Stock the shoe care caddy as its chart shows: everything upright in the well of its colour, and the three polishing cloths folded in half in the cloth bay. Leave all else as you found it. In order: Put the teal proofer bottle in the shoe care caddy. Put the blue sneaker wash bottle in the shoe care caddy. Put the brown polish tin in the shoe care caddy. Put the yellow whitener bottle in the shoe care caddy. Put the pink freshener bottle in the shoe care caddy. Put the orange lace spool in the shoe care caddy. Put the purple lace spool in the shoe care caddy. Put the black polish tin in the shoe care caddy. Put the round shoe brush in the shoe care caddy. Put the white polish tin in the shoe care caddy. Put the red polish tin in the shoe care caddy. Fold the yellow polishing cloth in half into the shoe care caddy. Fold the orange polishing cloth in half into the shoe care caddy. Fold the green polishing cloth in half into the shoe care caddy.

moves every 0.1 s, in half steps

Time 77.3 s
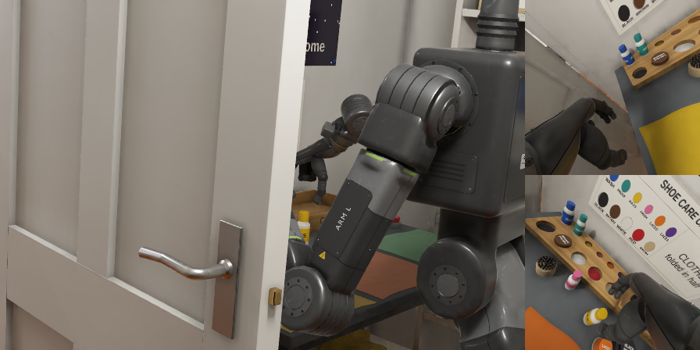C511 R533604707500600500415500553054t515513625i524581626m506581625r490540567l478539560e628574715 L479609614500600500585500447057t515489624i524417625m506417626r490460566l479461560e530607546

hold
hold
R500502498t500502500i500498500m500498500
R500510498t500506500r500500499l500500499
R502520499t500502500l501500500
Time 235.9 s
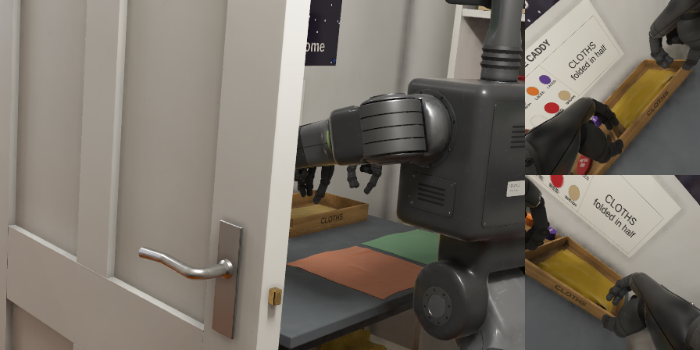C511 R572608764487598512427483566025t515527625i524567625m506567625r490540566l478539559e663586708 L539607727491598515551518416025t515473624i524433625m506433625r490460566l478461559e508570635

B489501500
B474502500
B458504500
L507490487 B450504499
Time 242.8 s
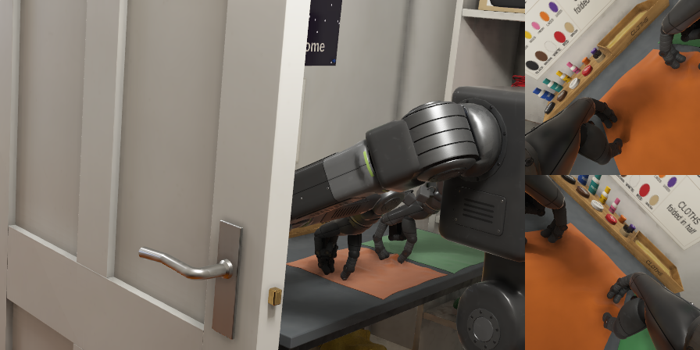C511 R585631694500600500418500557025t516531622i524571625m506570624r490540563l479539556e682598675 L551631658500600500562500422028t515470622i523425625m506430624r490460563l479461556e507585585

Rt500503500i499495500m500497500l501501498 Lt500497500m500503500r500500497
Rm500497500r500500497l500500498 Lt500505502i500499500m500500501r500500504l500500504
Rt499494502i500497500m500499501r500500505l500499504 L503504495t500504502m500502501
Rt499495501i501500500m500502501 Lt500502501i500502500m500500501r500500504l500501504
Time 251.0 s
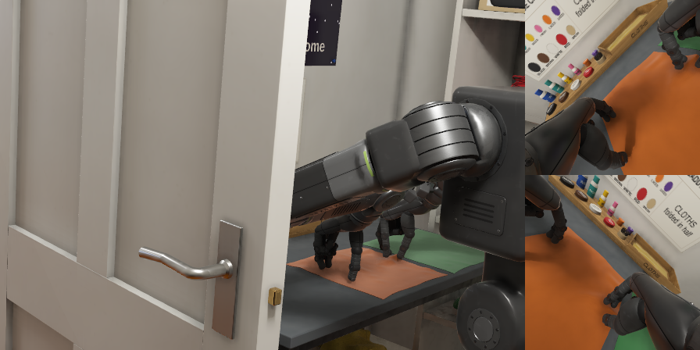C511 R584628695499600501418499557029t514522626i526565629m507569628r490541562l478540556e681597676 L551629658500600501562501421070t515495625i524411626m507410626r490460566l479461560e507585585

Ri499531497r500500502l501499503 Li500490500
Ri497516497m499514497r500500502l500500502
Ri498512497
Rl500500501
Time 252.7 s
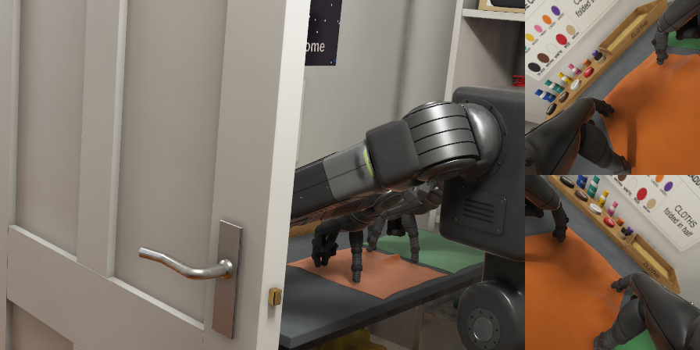C511 R584628695499600501418499557090t515494624i524600626m506599625r490540566l478539560e681597676 L551629658500600501562501421090t515506625i524401626m507401626r490460566l479461560e507585585

hold
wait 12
R499502498 L500500498
R499504498 L500504498
R499506498 L500506498
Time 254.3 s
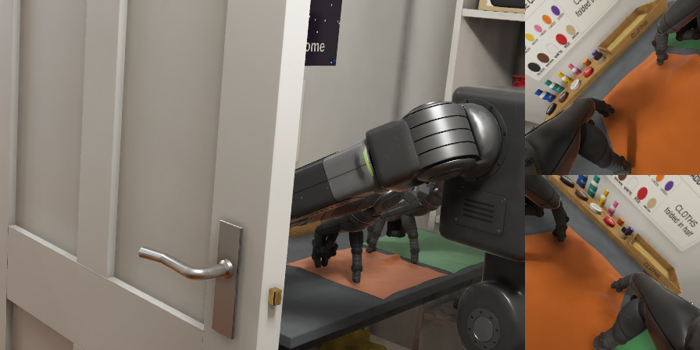C511 R584629695499600501418499557090t515494624i524600626m506599625r490540566l478539560e681597676 L551629658500600501562501421090t515506625i524401626m507401626r490460566l479461560e507585585

R499506498 L500508498
R499506496 L500506498
R499506496 L500506498
R500504498 L500504500
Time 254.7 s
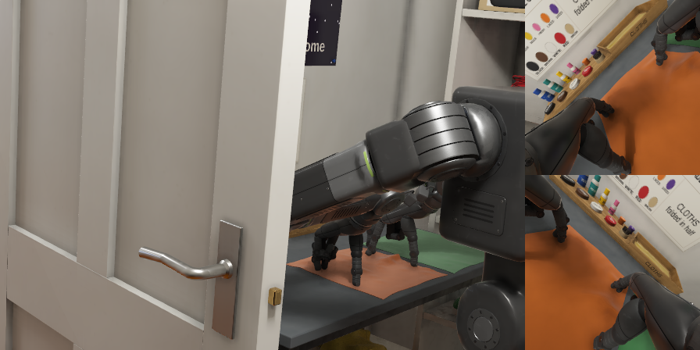C511 R584631694499600501418499557090t515494624i524600626m506599625r490540566l478539560e681598675 L551631658500600501562501421090t515506625i524401626m507401626r490460566l479461560e507586585

R500502498 Lt501497501i499501500m500501500r500500499
Ri500499499 Lt501492501i499503500m500504500r500500497l500500498
Ri500499499 Lt501489502i499505501m500505500l501500497
Ri500500499 Lr500500497
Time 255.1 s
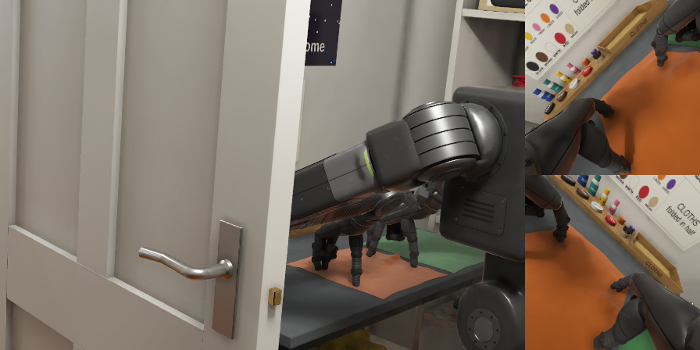C511 R584631694499600501418499557089t515494624i523597627m506599625r490540566l478539560e681598675 L551631658500600501562501421086t515503625i523403626m506402625r490460564l478461558e507586585

Lt501493501r500500497l501499497
Lt501496500i501500500m500502500
Rt500506500i500497498m500494500 Lt501494500i500502500m500502500r500500497l500500498
Rt500511500i500507498m500488500 Lt501492500i500503500m500503500r500500497l500500498
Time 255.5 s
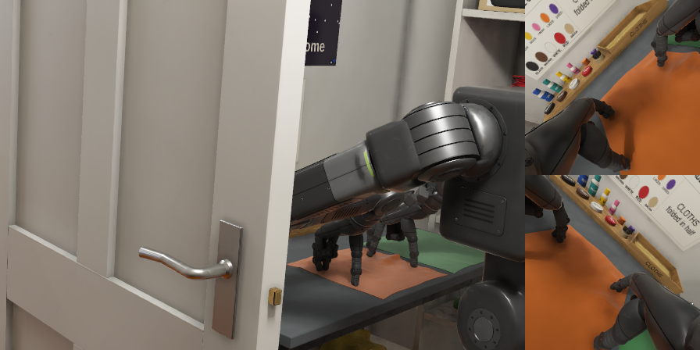C511 R584631694499600501418499557088t515495624i523597627m506599625r490540566l478539560e681598675 L551631658500600501562501421081t515501625i523405626m506405625r490460561l479460555e507586585

Rt500512500m500488500 Lt500491501i500504500m500504500l500500498
Rt500512500m500488500 Lt500491501i500504500m500505500r500499497l500499498
Rt500502500i500497500m500499500 Lt500491500i500503500m500505500l500499498
Rt500507501i500492501m500498500r500500499l500500499 L498504500i500502500r500499498
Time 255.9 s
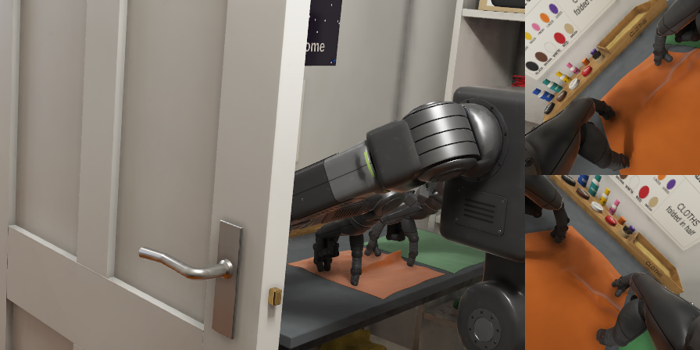C511 R584631694499600501418499557075t515504624i523603625m506587625r490540566l478539560e682598675 L551631658500600501562501421074t515498625i523409626m506408625r490459558l478460553e507586585

Rt501512500i500489501m500496499r500500497l501500497 Lt501491500i500502500m500503500r500499498l500499498
Rt501513500 Lt501491500i500503500m500504500
R498502501500500500500m500496500r500500497l501501497 Lt501491500i500504500m500505500r500499499
Rt501511499i500496500m500496500r500500497l501501497 Lt501491500r500498499
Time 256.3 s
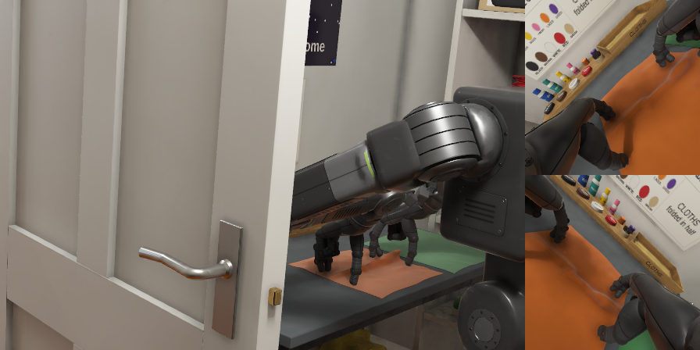C511 R584631694500600500418499557063t515510624i523592626m506583624r490540563l479539557e681598675 L551631658500600501562501421069t515495625i523411626m506411625r490458556l478459551e507586585

Rt500511499i500495500m500496500 Lt501491500i500504500m500505500
Rm500496500r500500497l500500498 Lt501490500i500504500m500504500
Rt500510500i500495500m500495500r500500497l500500498 Lm500504500
Ri500495500m500496500l500500498 Lt501490500i500504500m500504500
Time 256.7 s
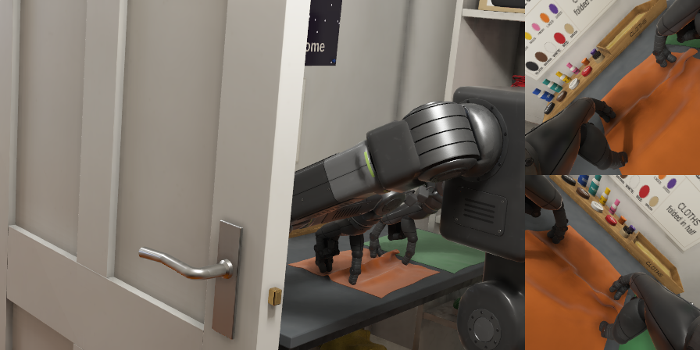C511 R584631694500600500418499557052t515516624i523588626m506578625r490540559l479540554e681598675 L551631658500600501562501421063t515492625i523414626m506415625r490457556l478459551e507586585

Rt501509499i500494499m500496499r500501497l500501498 Lt501490499i500504499
Rt501507499m500497500 Lt501490499i500504499m500503499
Rt501505499 Lt501489499i500505499m500504499
Rt500503500i500499500m500498501r499502500l500501500 Lt501489499i500505500m500506499
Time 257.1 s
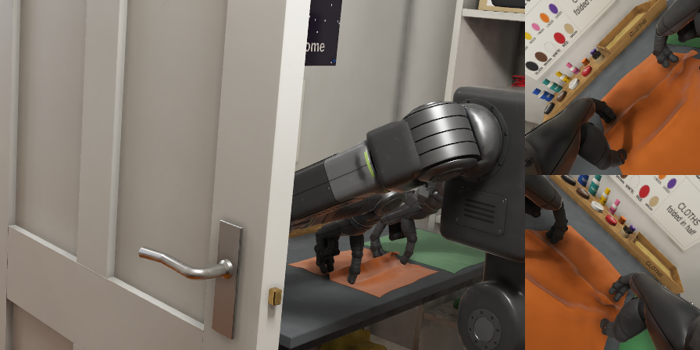C511 R584631694500600500418500557043t515520624i523583625m506574624r490541557l479541552e681598675 L551631658500600501562500421055t515488624i523418625m506418624r490457556l478459551e507586585

Rt500502500r500501502l500500501 Lt501488499i500505500m500506500
Rt500501500r500500503l500500502 Lt501490499
Rr500499504l501499503 Lt500494500i500503500r500500501
Rl501499503 Lt500497500r500501502l501500502
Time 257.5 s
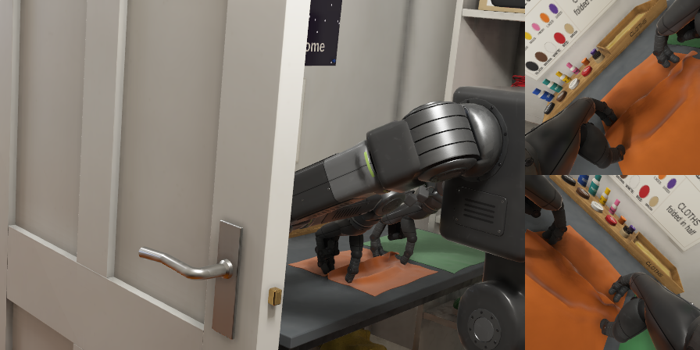C511 R584631694500600500418499557043t515519624i523582625m506573625r490541560l478541554e681598675 L551631658500600501562501421044t515482624i523422625m506424624r490457556l478459551e507586585

Rt500501500r500499503l501499503 Lt500498500r500501503l501501503
Lm500501501r500502503l501501503
Rm500501500r500500502l500500502 Lt500499500r500501503l501501503
Lr500501503l500501503
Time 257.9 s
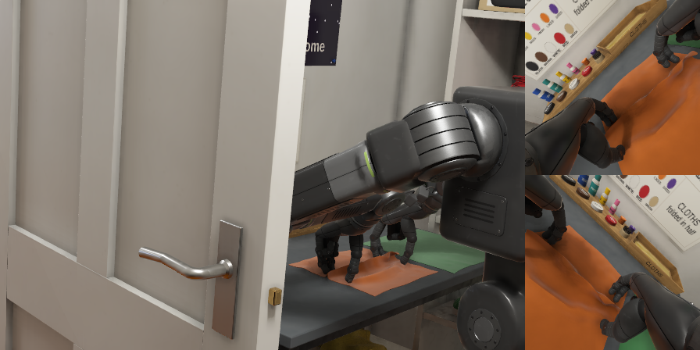C511 R584631694499600500418499557043t515519624i523582625m506573625r490540563l479540557e681598675 L551631658500600501562501421044t515482624i523423625m506424625r490458559l479460554e507586585

Rr500500502l500500501 Lr500501503
Lt500499500r500501503l500500502
hold
Rt500502500m500499500l500500501 Lt500497500i500502500r500500502l501500502
R498500500t500507500i500497500m500497500r500500499l500500499 Lt500493500i500504500m500503500r499500500l501500500
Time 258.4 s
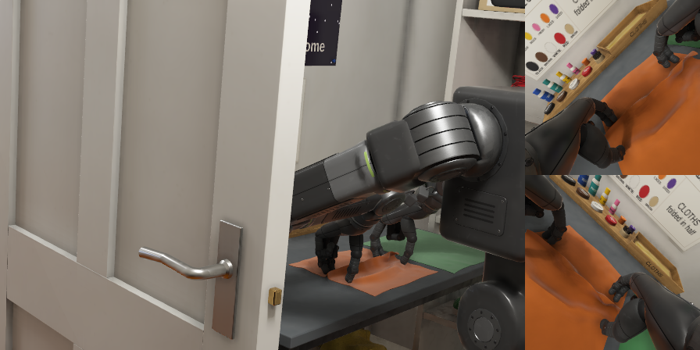C511 R584631694499600500418499557044t515519624i523582625m506574625r490540565l479540558e681598675 L551631658500600501562501421044t515483624i523423625m506425625r490460563l479460557e507586585

R498498501t500511499i500495500m500495499r500500497l500500498 L496504499t501489499i500506500m500505499r500500497l500500498
L494502501t501488499r500500497
R495496503t501510498i500495500m500496499r500500497l501501498 L491502504t501488498i500504499m500505499r500500497l500500498
Rt501507499i500495500m500496500r500500497l501501498 L493500504t500489498i500504499m500504499r500500497l501499498
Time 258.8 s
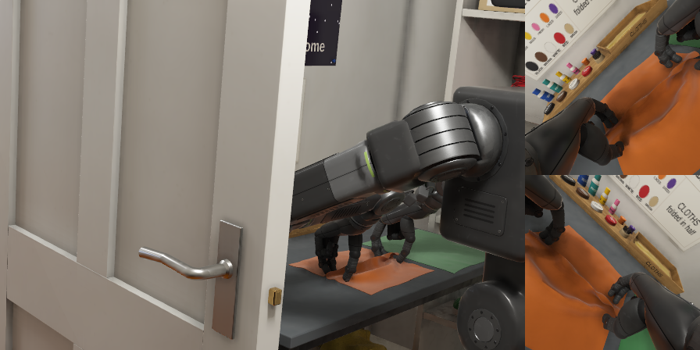C511 R584631695499600500418499557028t515529623i523577625m506569624r490540562l479540556e681598676 L551631658500600501562501421030t516475624i523430625m506430624r490460561l478460555e507586585

Rm500496500l501501498 L493498503i500504499m500504499l501499498
R498498500t500504500i500497500m500496500r500500497l500500498 Lt500494499m500503500r500499497l500499498
R498498500t500504499i500497499m500496499l500500498 L496496501i500503500m500503500l500500498
R498498500t500504499i500496499m500496499r500501497l500500498 L496496501t500497500i500503500m500503500r500499498l500499498
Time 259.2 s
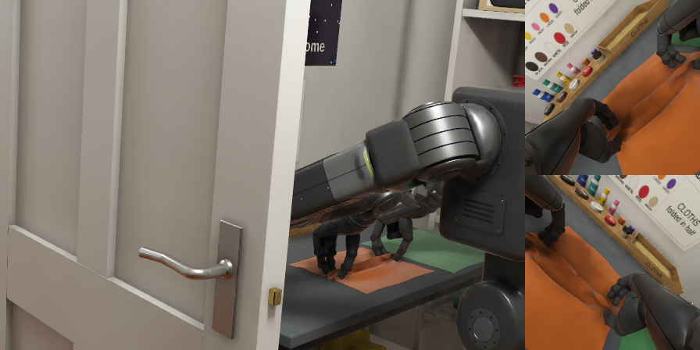C511 R583631695499600500418499557018t516535622i523572625m506564624r490540559l479541553e681598676 L550631659500600501562501421018t516467622i523434624m506434624r490459558l478459553e507585585

R498498500l500501498 L495496503t500497500m500503500r500499498
Rt500502500m500498500 L496498501t500497500i500503500m500503500l500499499
Rt500502500i500498500m500498500r499501499 L498498501t500497500i500503500m500503500r499499499
Lt500497500m500503500
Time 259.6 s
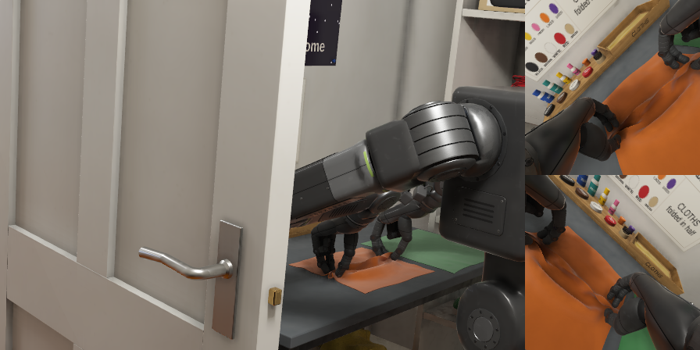C511 R583631695499600500418499557012t516538622i523569624m506561623r490541556l478541551e680598676 L549630660500600501562501421012t516464622i523437624m506438624r490458556l478458551e507585585

Rt500502500i500498500m500498500r499502499 Lt500497500i500503500m500503500
Rt500502500i500498500m500498500 Lt500497499i500503500r500499500
Lt500497499i500503500m500503500
Rt500502500i500498500m500498500 Lt500497499i500503499
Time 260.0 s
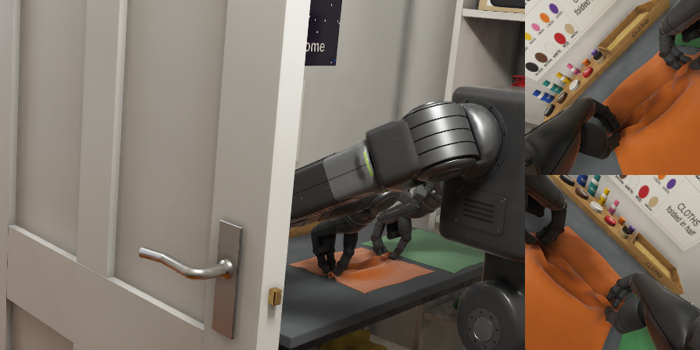C511 R583631695499600500418499557007t516540622i523567624m506558623r490543556l478542551e680598676 L549630660500600501562501421004t516460622i523441624m506441624r490457556l478458551e507585585

Rm500498500 Lm500502500
Rt500502500i500498500 Lt500498500m500502500
Rt500502500i500498500m500498500
Rt499503499m500498500 Li499501500
Ri500498500m500497500 Lt500498500i499502501m500501500
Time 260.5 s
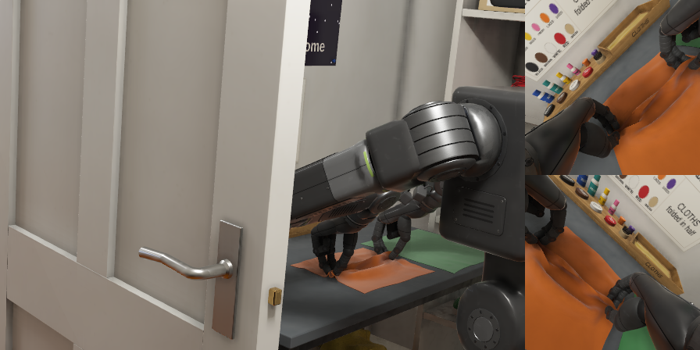C511 R583631695499600500418499557002t516543622i523564624m506556624r490543556l478542551e680598676 L549630660500600501562501421001t516458622i523442624m506443624r490457556l478458551e507585585

Lm500501499
Rt500502500 Li500502500
Ri500499500m500497499 Lt500497499i500503499m500502499
Rt500503499i500499500
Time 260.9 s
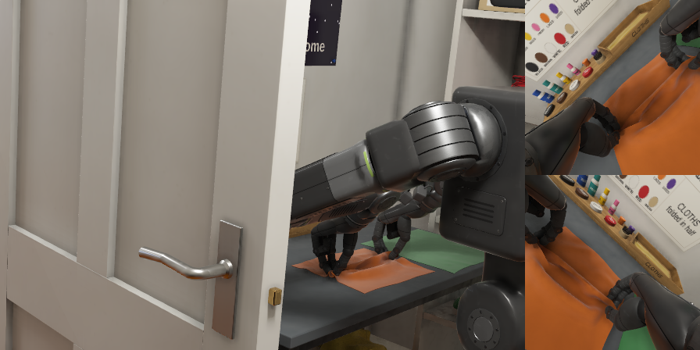C511 R583631695499600500418499557001t516543622i523563624m506556624r490543556l478542551e680598676 L549630660500600501562501421000t516458622i523443624m506444623r490457556l478458551e507585585

Rt500504499i500498500 Lm500502500
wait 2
Rm500496499 Lm500502499
Rt500504499i500498500
Rt500509497i499496499m499493498 Lt501492497i499505498m499504498
Rt501516493i499492497m499490495 Lt501486494i499508497m499507497
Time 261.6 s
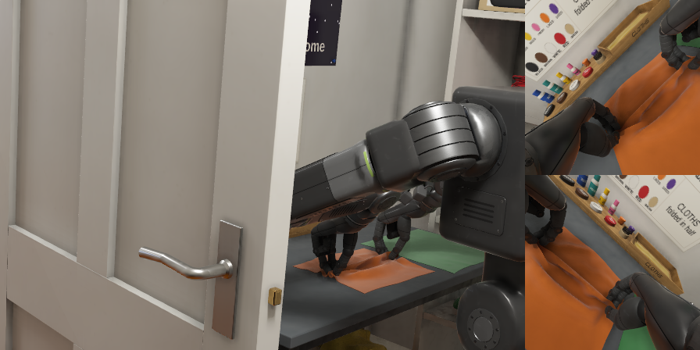C511 R583630695499600500418499557000t516543623i523561625m506555625r490543556l478542551e680598676 L549630660500600501562501421000t516458622i523444624m506445623r490457556l478458551e507585585

Rt501517493i499492497 Lt501485494
Rm499489495 Lm500507497
Lt502486494i498508497
Lt502486494m500507497
Li498509497
Ri499493498
Lt502485494m499508497
hold
Rt502517492
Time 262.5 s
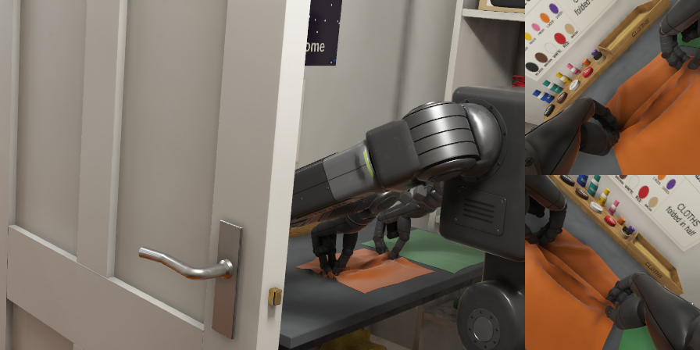C511 R583630695499600500418499557000t516543623i523560624m505555625r490543556l478542551e680598676 L549630660500600501562501421000t516457622i523444624m506446624r490457556l478458551e507585585

Lt502484493i498510497m499508496
hold
R500496500 L499496498
R500490500 L499490498m500508496
R498482500 L498482500i499510496
R498476500501500502500 L498476500501500502500t502483493
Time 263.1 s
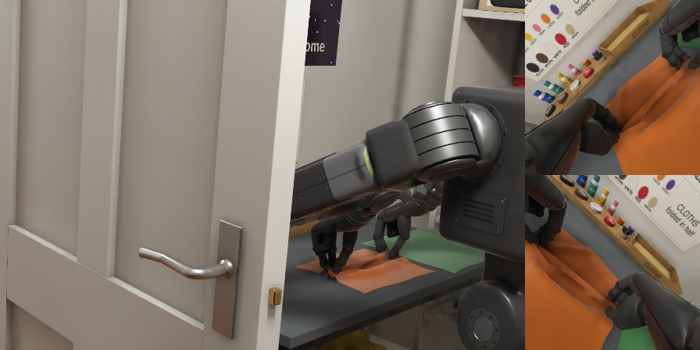C511 R583629695499600500418499557000t516543623i524560624m505555625r490543556l478542551e680598676 L549629660500600501562501421000t515457622i523445625m506446624r490457556l478458551e506585585

R498470501 L498472500
R498466501503500503500 L498468501503500503500m499509496
R495460505503500503500 L495462505e493478511
R494456507503500503500 L492456506503500503500i497510496
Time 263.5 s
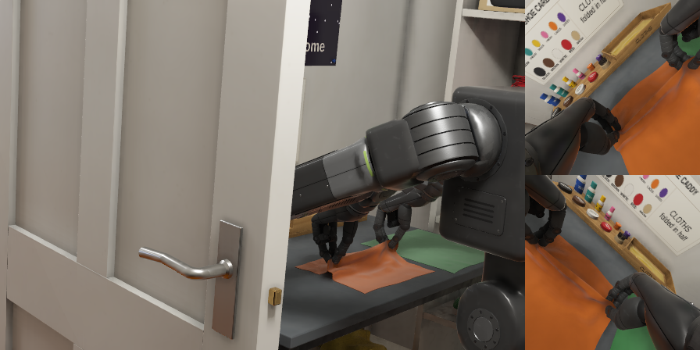C511 R582623696498600502418497557000t516544623i524560624m505555625r490543556l478542551e679596678 L548623661498600502562503421000t515456623i524445625m505446624r490457556l478458551e506582586

R491452514503500505500 L489452512505500503500
R488448516506500508500 L488450516509500506500
R484448523507502512500 L483450521510500509500
R481448526509502514500 L480448524512502511500
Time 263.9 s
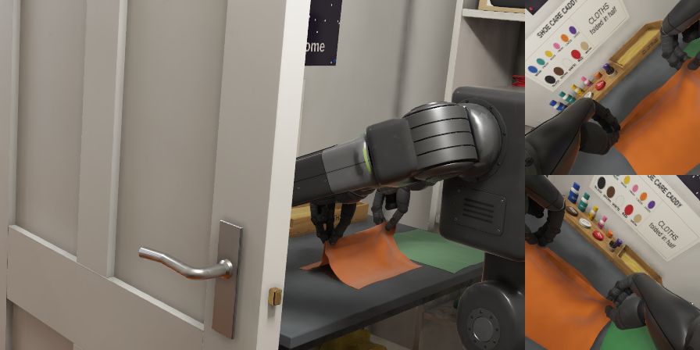C511 R580614700493600506418491557000t517544622i524560624m505554625r490543556l478542551e678594680 L546614664494600508562509422000t515456623i523445625m505447624r490457556l478458551e505578589

R478450532509502514500 L477450529514502511500
R476452533511502515500 L476452533514502509500
R475452537511502515500 L473456535514502509500e492472508
R475454537511502515500 L473456535514502511500
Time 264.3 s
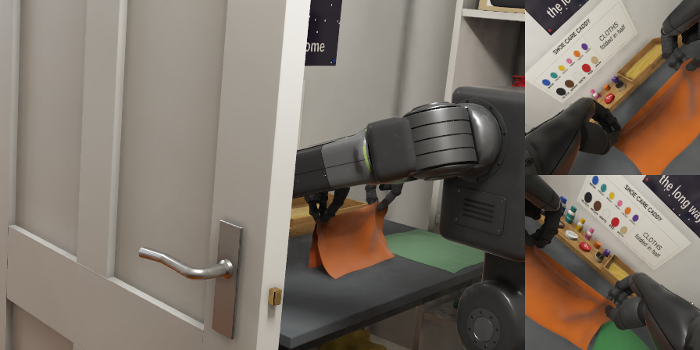C511 R575605707483598512420479557000t517544622i524560624m505554625r490543556l478542551e675593682 L541605671488598516559520422000t515456623i523445625m505447624r490457556l478458551e503573590

R475456535509500512500 L474458533514500511500
R478458532509500512500 L476458531514500509500
R481462528509502512500 L477462528512502509500
R481464526509502512500 L480466526510502509500
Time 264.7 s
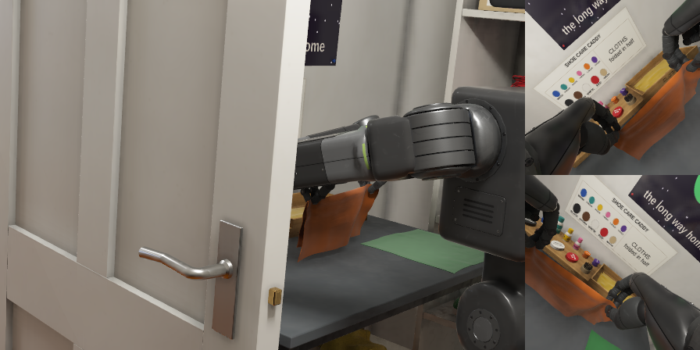C511 R570597714475595518423469556000t517544622i524560624m505554625r490543556l478542551e672591684 L536597678482595525557531424000t515456623i523445625m505447624r490457556l478458551e503569592

R482468523508502510500 L482470523509502506500
R485472521506502508500 L485474519509500506500
R488478518505502505500 L486478515507500506500
R491480514505500505500 L489482512507500506500
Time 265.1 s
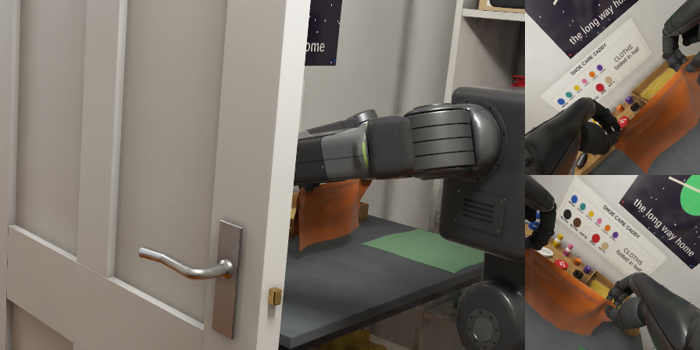C511 R567592719470593522425463555000t517544622i524560624m505554625r490543556l478542551e669591685 L533592683478593530555537426000t515456623i523445625m505447624r490457556l478458551e503567593

R491482510503500505500 L491484510
R494486507503500505500 L494486507503502503500
hold
L498496500502500500500
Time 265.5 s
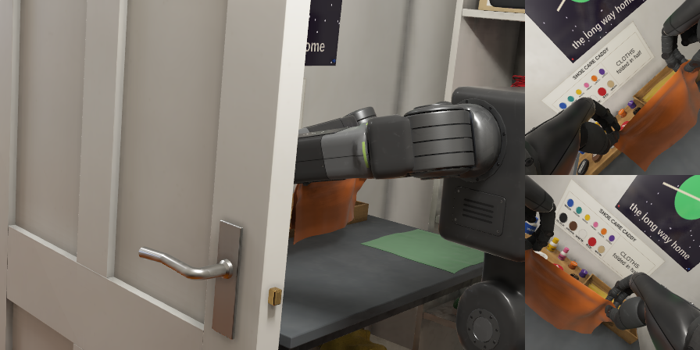C511 R565589721468591524426460554000t517544622i524560624m505554625r490543556l478542551e669590685 L531590685476592532554540426000t515456623i523445625m505447624r490457556l478458551e503567593

R500498498 L499498498
hold
hold
hold
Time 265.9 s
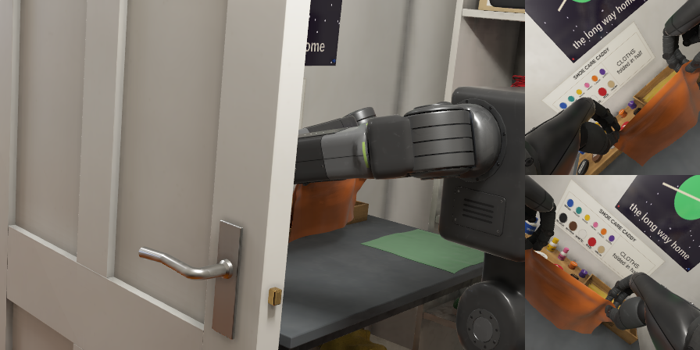C511 R565589721467591524427459554000t517544622i524560624m505554625r490543556l478542551e669590685 L531590685476591533554540426000t515456623i523445625m505447624r490457556l478458551e503567593

hold
hold
hold
hold
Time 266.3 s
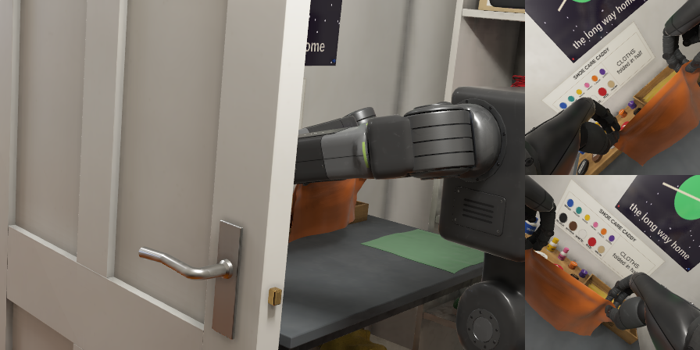C511 R565589721467591524427459554000t517544622i524560624m505554625r490543556l478542551e669590685 L531590685476591533554540426000t515456623i523445625m505447624r490457556l478458551e503567593

hold
hold
hold
hold
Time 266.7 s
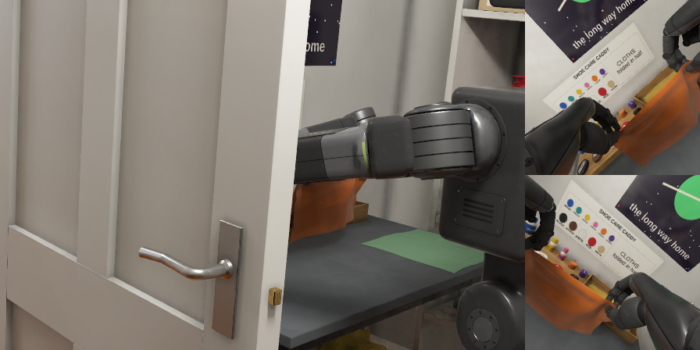C511 R565589721467591524427459554000t517544622i524560624m505554625r490543556l478542551e669590685 L531590685476591533554540426000t515456623i523445625m505447624r490457556l478458551e503567593

hold
hold
hold
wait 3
B501500500
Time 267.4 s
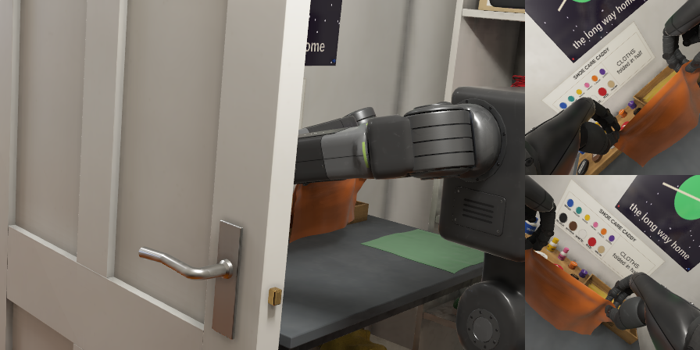C511 R565589721467591524427459554000t517544622i524560624m505554625r490543556l478542551e669590685 L531590685476591533554540426000t515456623i523445625m505447624r490457556l478458551e503567593

B509500500
B523499500
B538499501
B547498501
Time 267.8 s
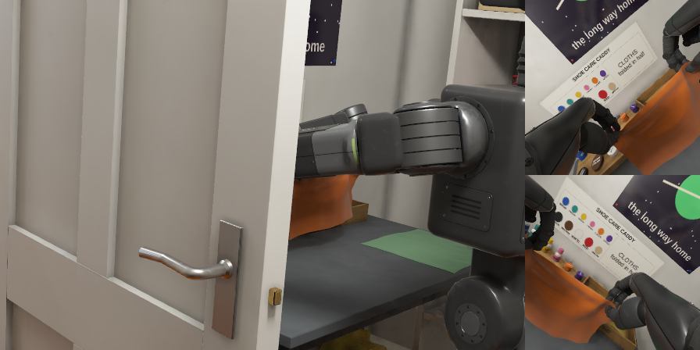C511 R560589729467591525427459554000t517544622i524560624m505554625r490543556l478542551e664590692 L526589693476591533554541427000t515456623i523445625m505447624r490457556l478458551e498567600

B548498501
B543498500
B532499500
B517500500
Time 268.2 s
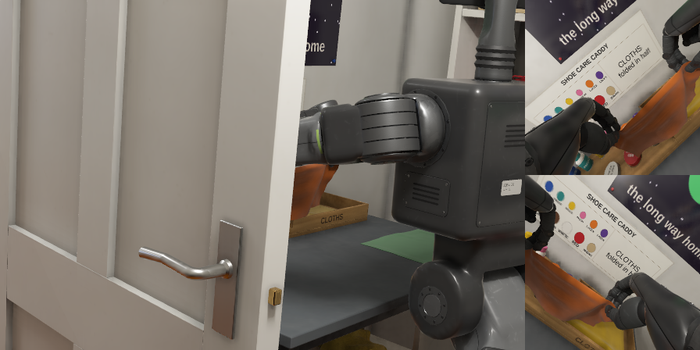C511 R549590744468592524426460554000t517544622i524560624m505554625r490543556l478542551e654590706 L515591708476592532555540426000t515456623i523445625m505447624r490457556l478458551e488567614

hold
hold
hold
hold
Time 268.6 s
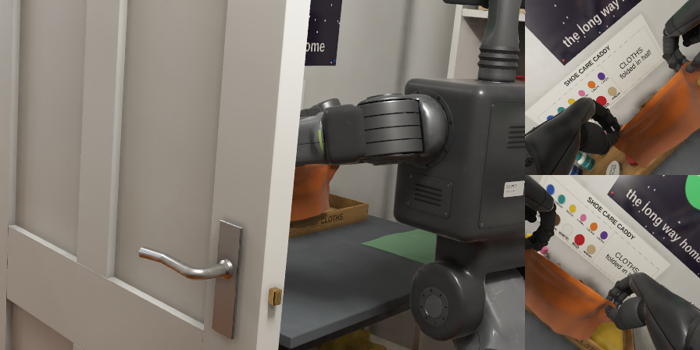C511 R550589742467591525426459554000t517544622i524560624m505554625r490543556l478542551e653590707 L516589706476591533554541427000t515456623i523445625m505447624r490457556l478458551e487567615

hold
hold
hold
hold
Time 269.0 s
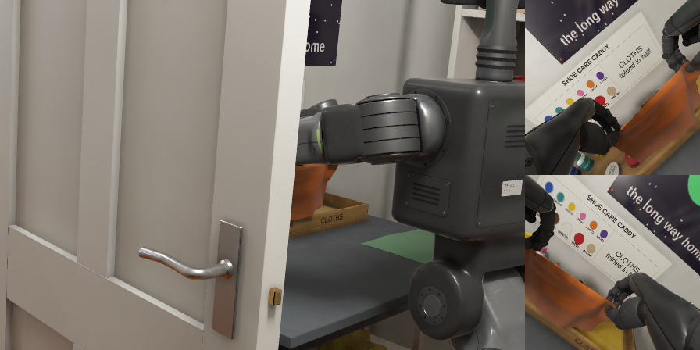C511 R550589743467591524426460554000t517544622i524560624m505554625r490543556l478542551e653590707 L516590707476592532555540426000t515456623i523445625m505447624r490457556l478458551e487567615

hold
hold
hold
hold
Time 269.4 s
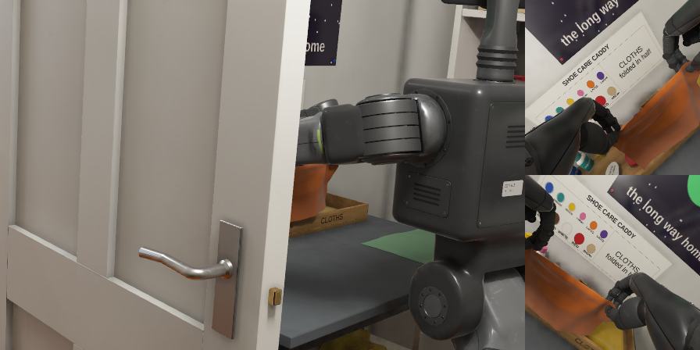C511 R550590743467591524426459554000t517544622i524560624m505554625r490543556l478542551e653590707 L516590707476591533555540427000t515456623i523445625m505447624r490457556l478458551e487567615

R502494500 L502494500
R503490503 L505490503
R506486508 L507486506
R508484510502502500500 L508484510502502500500
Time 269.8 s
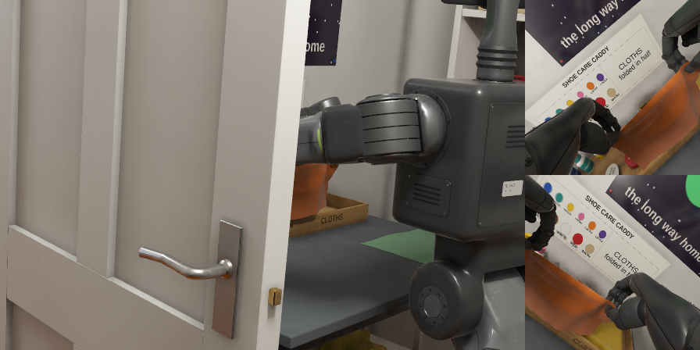C511 R550588744467591524426459554000t517544622i524560624m505554625r490543556l478542551e653590708 L517589708476591533554540426000t515456623i523445625m505447624r490457556l478458551e488566616

R511482515501502502500 L509480514
R512480517 L510478517501502502500
R513478524501502502500 L513478524501502502500
R514478530501504502500 L514478528501502502500
